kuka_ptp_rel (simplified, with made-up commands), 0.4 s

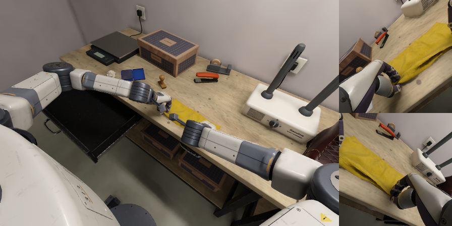R joints 97 31 -119 114 -139 69 -75, 540 -94 917, 6 -1 -100, 100 -7 6, 2, tips 15 37 125, 24 55 126, 6 54 126, -10 41 66, -22 39 59. L joints 66 43 -81 112 34 -71 68, 560 126 917, 6 0 -100, -99 12 -6, 10, tips 15 -34 125, 24 -59 126, 6 -59 126, -10 -40 66, -21 -39 60. Torso joints 720. Base. Camera 166 -186 1510, 52 37 -77, 61 -79 3

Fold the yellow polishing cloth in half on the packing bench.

R: PTP_REL {A1 -0.02, A2 0.14, A3 -0.03, A4 0.75, A5 -0.25, A6 0.48, A7 0.45}
R: GRIP(0.0)
R: SET_thumb({thumb_x 0.1, thumb_y 6.9, thumb_z 0.2})
R: SET_index({index_x 0.5, index_y -5.6, index_z -0.6})
R: SET_middle({middle_x 0.0, middle_y -5.7, middle_z 0.2})
L: PTP_REL {A1 -0.24, A2 0.51, A3 0.04, A4 1.22, A5 -0.28, A6 -0.53, A7 0.47}
L: GRIP(0.3)
L: SET_thumb({thumb_x 0.1, thumb_y -6.0, thumb_z 0.1})
L: SET_index({index_x -0.8, index_y 7.8, index_z 0.3})
L: SET_middle({middle_x 0.0, middle_y 8.1, middle_z 0.2})
